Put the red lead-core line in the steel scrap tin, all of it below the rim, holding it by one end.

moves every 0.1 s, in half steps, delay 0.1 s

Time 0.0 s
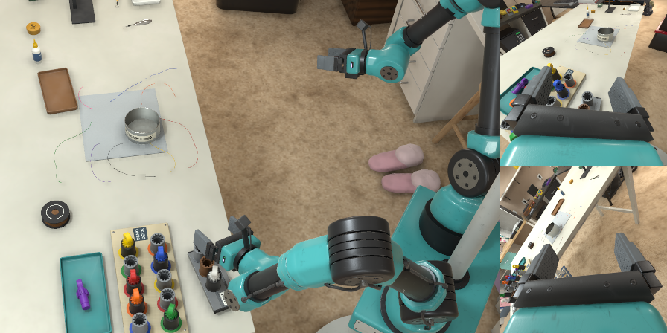C551 R578869646411529534544545578094 L502869496437521575577527557094

hold
L496502505500500497500
L490502510499500494493
L481504521498500486500
L470506532496498479494
L460510545495496474500
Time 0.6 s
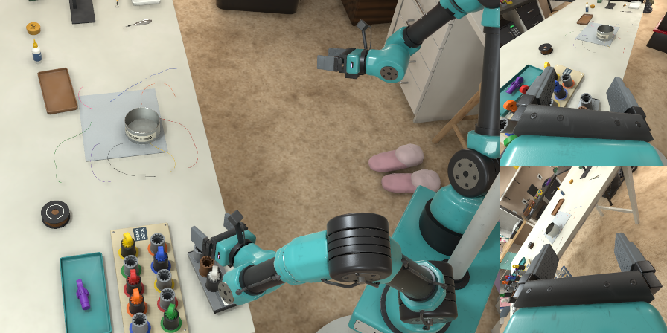C551 R578869646411529534544545578094 L499870499439526575579521557083

L453510555494492468493
L451510558494488465500
L455510556493484467494
L457512560492482468500
L459510560493480470494
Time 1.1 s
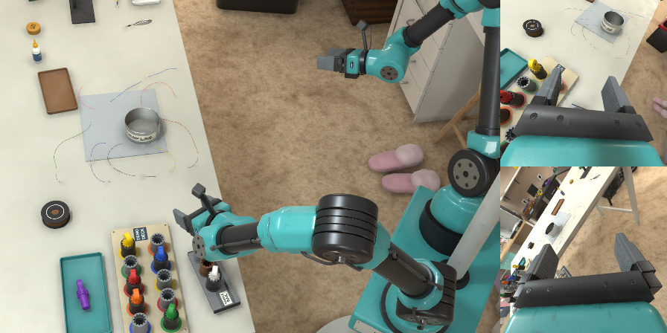C551 R578869646411529534544545578094 L486873514443548566576501565068

L463512558493476472500
L468512558492474474494
L473512558493474477500
L478512551495474481500
L479512550493474482494
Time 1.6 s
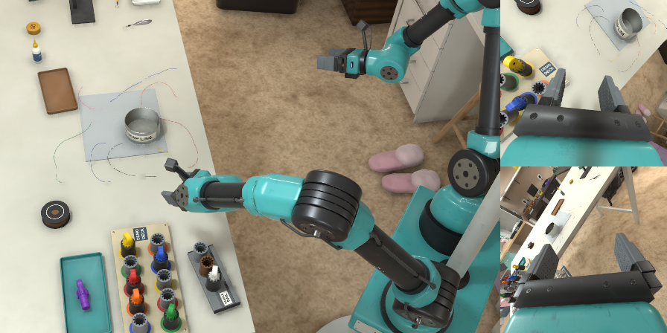C551 R578869646411529534544544578094 L477877531444566550558488581056

L481512554494470485500
L486516557494468485495
L492520560493466487500
L497522560493466487494
L501524561493466490500
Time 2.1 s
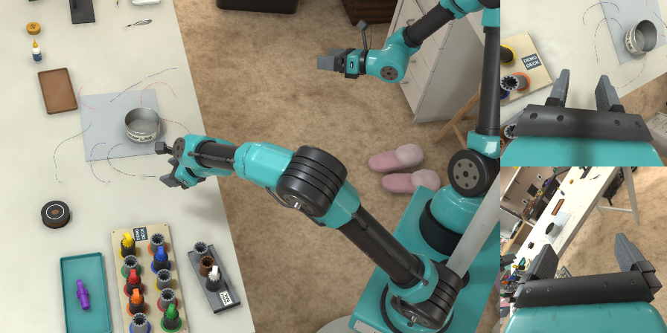C551 R578869646411529534544545578094 L474881546443577529530487595041

L505528559493464492495
L512530560491464496500
L517530556491464498494
L523532558493464500500
L526536558492464501495
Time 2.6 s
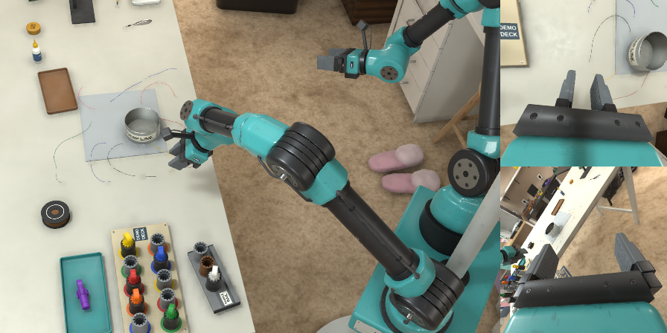C551 R578869646411529534544545578094 L477889562442581504495492600028

L532538557490464503500
L534538551491466506496
L534536544492470507500
L530530536492476507500
L523520525495484506500
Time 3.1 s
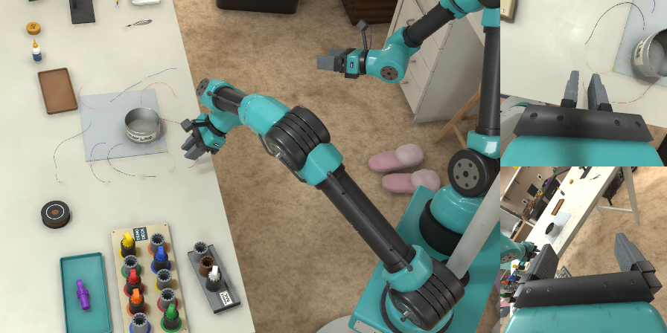C551 R578869646411529534544545578094 L485899576442578479465499594019

L515512514498492503500
L506506505499496502500
hold
hold
L496508499500498500500
L492518497
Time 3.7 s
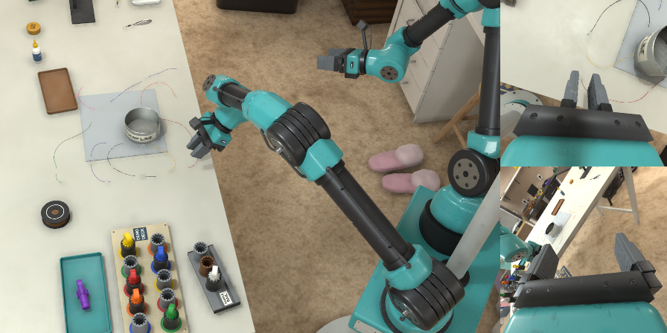C551 R578869646411529534544545578094 L488902579441576474459500591019

L486532495500494500500
L480540493500492500500
L482538494500494500500
L488530496500496500500
L494522498500496500500
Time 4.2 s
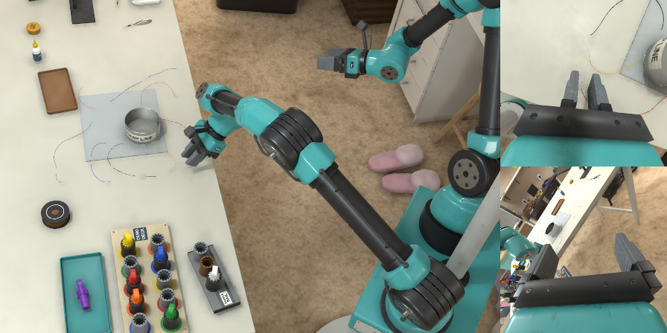C551 R578869646411529534544545578094 L485909578443577471455500589019

L498520499
L500516500
L500514500
hold
hold
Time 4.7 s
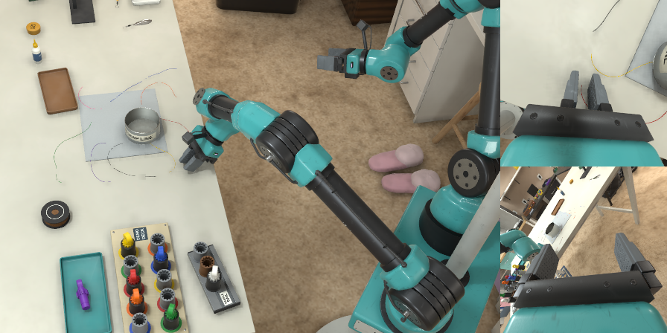C551 R578869646411529534544545578094 L484915577443576470453500588019

L500504500
L500506500500500500481
hold
hold
hold
hold
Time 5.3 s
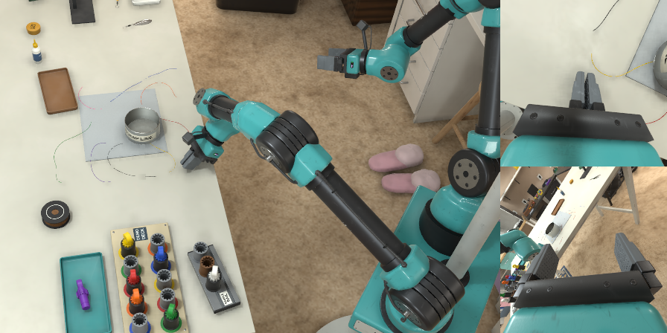C551 R578869646411529534544545578094 L484915577443576470453500588000

L498502499
L500498500
L499486502503500500500
L498470506506500499500
L498456509509498502500
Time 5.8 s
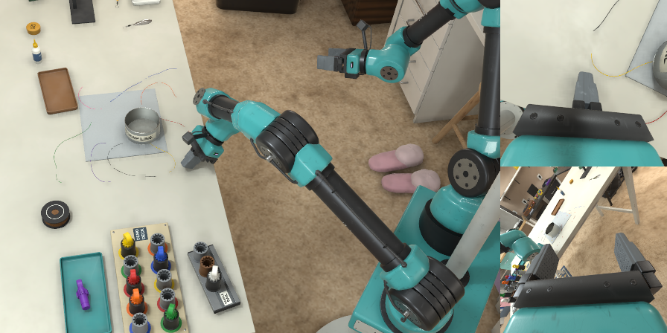C551 R578869646411529534544545578094 L484915577443577470453500588000

L497448513512498501500
L498434516514496501500
L495424519517496501500
L495414524522496501500
L493408525523494503500
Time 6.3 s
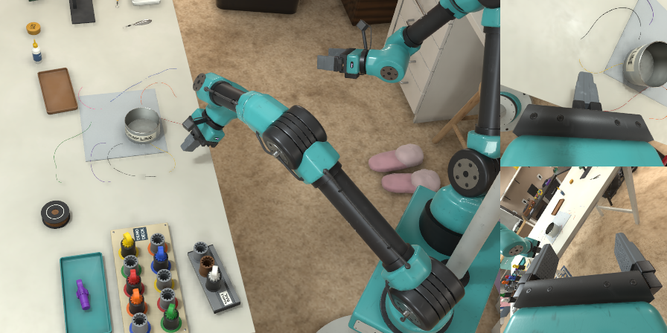C551 R578869646411529534544545578094 L483898581443579478450488586000

L494402528526494502500
L495404529526494502500
L495402529526494502500
L492404530527496501500
L488406526527494501500
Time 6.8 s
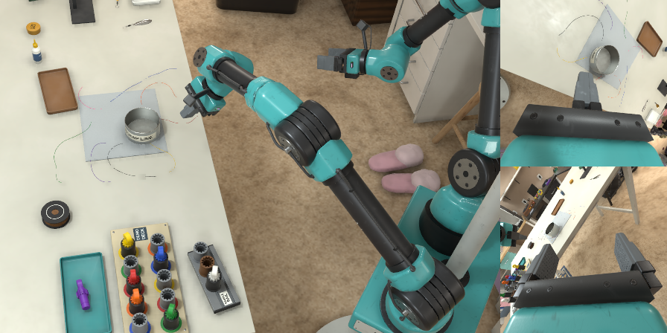C551 R578869646411529534544545578094 L481872589442581494446467578000

L483410525526494502500
L475418526528494503500
L468424526529494502500
L459434521529494502500
L448440518528494503500
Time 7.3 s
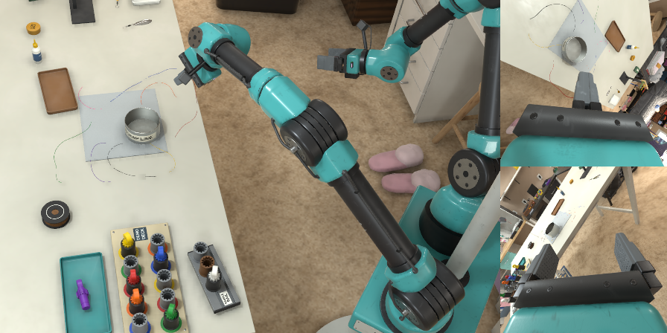C551 R578869646411529534544545578094 L476848596441580512443448564000

L441454515526496502500
L442464513523496503500
L444474510520496503500
L450480509518496503500
L458488506514496501500
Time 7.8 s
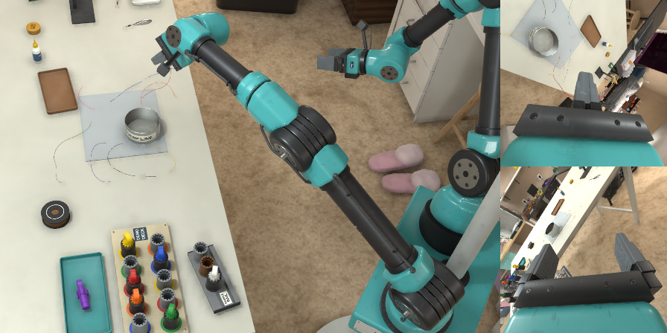C551 R578869646411529534544545578094 L462836600438575525441435548000

L466490504512498501500
L478494503
L489498501504500501500
hold
hold
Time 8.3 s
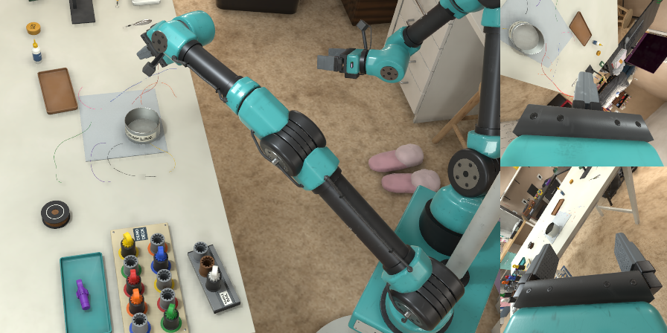C551 R578869646411529534544545578094 L453833601437571532441430540000

hold
hold
hold
hold
hold
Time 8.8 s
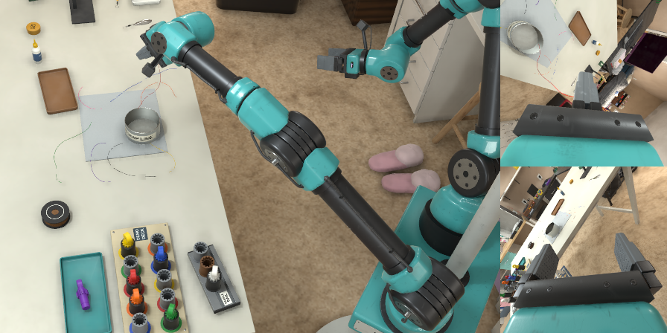C551 R578869646411529534544545578094 L452833601437571532441429539000

hold
hold
hold
hold
hold
